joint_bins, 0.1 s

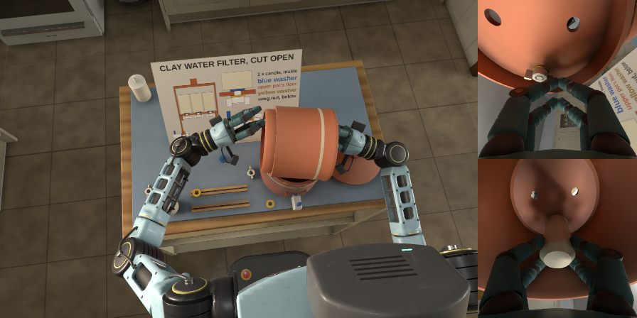R joints -4 11 0 108 108 -63 -116, 461 -76 1097, 36 91 21, -59 5 80, 33, tips 19 -25 130, 19 25 130, -19 24 130, -19 -24 130. L joints 23 36 -38 86 -24 51 38, 513 55 1091, 24 -93 28, 59 -9 -81, 0, tips 19 7 129, 19 -4 128, -19 -5 130, -19 6 130. Torso joints 790. Base. Camera 116 150 1941, 32 -3 -95, -11 -99 0

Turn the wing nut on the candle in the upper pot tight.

128 128 128 128 128 128 128 43 128 128 128 128 128 128 128 128 128 128 128 128 126 133 129 137 129 123 131 0 128 128 128 128 127 128 128 128 128 128 128 128 128 128 128 128
